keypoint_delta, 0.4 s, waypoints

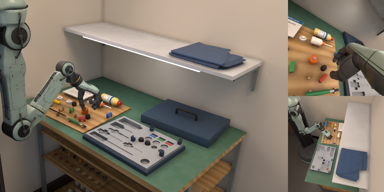R -241 733 1498, 1 100 0, 88 0 48, 35, tips 19 29 149, 31 83 150, 9 83 150, -14 49 79. Base. Camera 1625, 3 40 92, 100 -6 0

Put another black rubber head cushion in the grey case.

R486521511493500500502500503t500499500i500500500m500500500r500500500
